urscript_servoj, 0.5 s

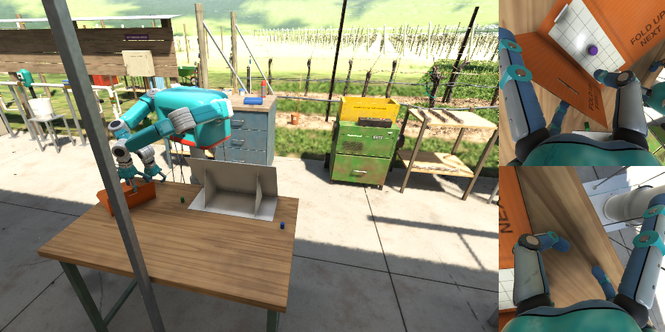R joints 69 13 -80 85 78 -88 -38, 339 -1 15, -17 -11 -98, -55 84 1, 48, tips 0 -31 111, 96 0 108, 0 30 111, -97 0 108. L joints 96 30 -103 72 -65 60 -49, 525 79 114, -3 -13 -99, -19 -97 14, 52, tips 0 32 123, 96 0 109, 0 -34 123, -96 0 109. Torso joints 468. Base. Camera 1036 1110 762, -73 -49 -48, -56 83 -1
servoj([1.2111, 0.2225, -1.4048, 1.4883, 1.3624, -1.5420, -0.6552]) # right
rq_move(158) # right
set_thumb([0.000, -0.031, 0.111]) # right
set_index([0.096, 0.000, 0.108]) # right
set_middle([0.000, 0.030, 0.111]) # right
set_ring([-0.097, 0.000, 0.108]) # right
servoj([1.6698, 0.5238, -1.8023, 1.2492, -1.1372, 1.0531, -0.8625]) # left
rq_move(149) # left
set_thumb([0.000, 0.032, 0.123]) # left
set_index([0.096, 0.000, 0.109]) # left
set_middle([0.000, -0.034, 0.123]) # left
set_ring([-0.096, 0.000, 0.109]) # left
set_torso([0.468])
set_base([0.000, 0.000, 0.0000])

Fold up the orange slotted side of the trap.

servoj([1.2107, 0.2065, -1.4069, 1.4484, 1.3890, -1.5603, -0.6793]) # right
rq_move(156) # right
set_thumb([0.000, -0.031, 0.112]) # right
set_index([0.097, 0.000, 0.109]) # right
set_middle([0.000, 0.031, 0.112]) # right
set_ring([-0.085, 0.000, 0.116]) # right
servoj([1.6453, 0.3478, -1.7510, 1.0762, -1.0861, 1.0373, -0.8622]) # left
rq_move(159) # left
set_thumb([0.000, 0.031, 0.123]) # left
set_middle([0.000, -0.029, 0.123]) # left
set_torso([0.465])
set_base([0.000, 0.000, -0.0003])
